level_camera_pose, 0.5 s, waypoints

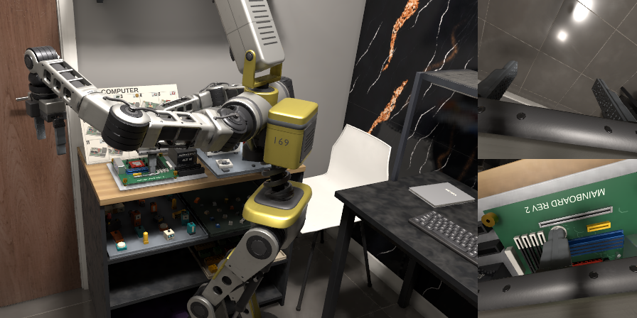R -272 759 1523, 0 100 0, -89 0 -45, 0. L -444 466 1053, 0 100 0, 69 0 -72, 110. Base. Camera 798, 3 41 91, 100 -7 0
R432690631500600500411500455000 L389616513500600500569500428110 B500500500

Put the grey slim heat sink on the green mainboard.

R447677638500600500420500440001 L389616513500600500569500427110
